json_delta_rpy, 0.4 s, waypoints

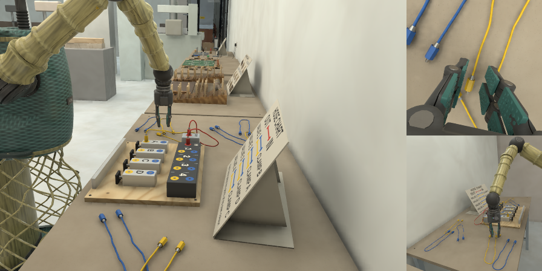R 584 96 51, -1 5 -100, 98 19 0, 30. Base. Camera 747 -1374 501, 2 94 -33, 100 -1 3

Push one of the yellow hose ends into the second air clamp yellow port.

{"arm": {"position": {"x": 0.3, "y": 0.9, "z": -32.3}}}
